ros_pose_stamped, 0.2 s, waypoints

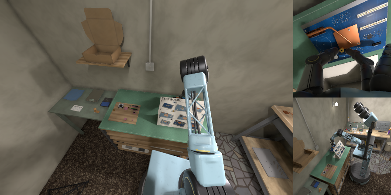R 810 -6 891, 0 0 -100, -29 -96 0, 22, tips 0 -24 176, 30 124 157, 0 21 179, -30 124 158. Base. Head 15 48. Camera 17 224 1740, 65 17 -74, 26 -97 0
pose: {position: {x: 0.8099, y: -0.0059, z: 0.8909}, orientation: {x: -0.990, y: 0.144, z: 0.001, w: 0.001}}
gripper: {position: 0.0218}
thumb: {thumb_x: 0.0000, thumb_y: -0.0239, thumb_z: 0.1759}
index: {index_x: 0.0303, index_y: 0.1243, index_z: 0.1574}
middle: {middle_x: 0.0000, middle_y: 0.0212, middle_z: 0.1787}
ring: {ring_x: -0.0303, ring_y: 0.1239, ring_z: 0.1577}
base: {forward: 0.0000, left: 0.0000, turn_left: 0.000}
head: {pan: 0.260, tilt: 0.836}

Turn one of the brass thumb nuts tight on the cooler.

pose: {position: {x: 0.8096, y: -0.0059, z: 0.8915}, orientation: {x: -0.997, y: -0.077, z: 0.002, w: 0.001}}
gripper: {position: 0.0219}
thumb: {thumb_x: 0.0000, thumb_y: -0.0234, thumb_z: 0.1758}
index: {index_x: 0.0303, index_y: 0.1244, index_z: 0.1575}
middle: {middle_x: 0.0000, middle_y: 0.0210, middle_z: 0.1786}
ring: {ring_x: -0.0303, ring_y: 0.1243, ring_z: 0.1578}
base: {forward: 0.0004, left: 0.0000, turn_left: 0.001}
